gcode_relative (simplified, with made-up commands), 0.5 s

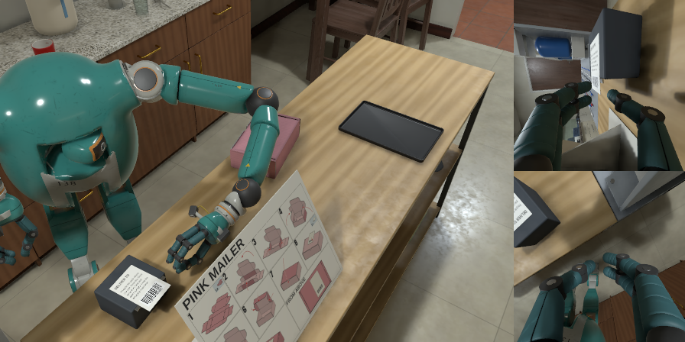R 424 -179 179, 17 -1 -99, 0 -100 1, 10, tips 0 -14 146, 12 13 147, -12 13 147. L 542 130 92, 31 -90 -30, -10 28 -95, 22, tips 0 20 146, 12 -19 147, -12 -19 146. Base. Camera 1215 -17 995, -65 34 -68, 46 89 0

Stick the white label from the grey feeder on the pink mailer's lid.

T1 G91 G1 X0.0 Y0.0 Z0.0 A0.0 B0.0 C0.0 S10.0
T2 G91 G1 X24.8 Y-35.6 Z-13.5 A-1.5 B-0.7 C-9.0 S22.1
